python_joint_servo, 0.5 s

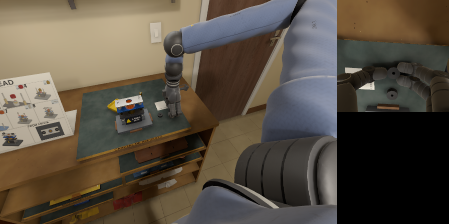R joints 123 63 -130 128 -72 5 -14, 580 -391 28, 2 3 -100, -96 27 -1, 20, tips 0 -23 159, 15 19 159, -15 19 160. Torso joints 629. Base. Camera 122 -54 588, 58 -41 -70, -57 -82 0
arm.servo_j([2.143, 1.097, -2.267, 2.229, -1.252, 0.085, -0.240])
arm.gripper.move(0.020)
arm.move_thumb(0.000, -0.023, 0.159)
arm.move_index(0.015, 0.019, 0.159)
arm.move_middle(-0.015, 0.019, 0.160)
torso.move(0.629)
base.move(0.000, 0.000, 0.000)

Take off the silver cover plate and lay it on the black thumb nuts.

arm.servo_j([2.235, 1.079, -2.237, 2.235, -1.337, 0.191, -0.222])
arm.gripper.move(0.027)
arm.move_thumb(0.000, -0.025, 0.158)
arm.move_index(0.015, 0.024, 0.159)
arm.move_middle(-0.015, 0.024, 0.160)
